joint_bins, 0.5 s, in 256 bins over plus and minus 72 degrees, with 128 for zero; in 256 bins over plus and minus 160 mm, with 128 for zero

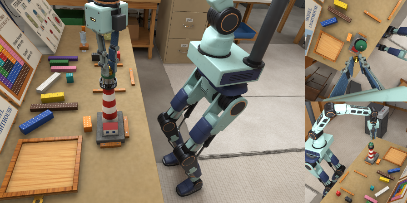R joints 7 32 39 83 -20 71 -89, 537 180 288, 1 1 -100, -84 -55 -1, 19. Torso joints 378. Camera 643 755 644, -32 -70 -64, -94 34 9

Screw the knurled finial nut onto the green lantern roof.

138 123 130 134 130 127 112 0 128
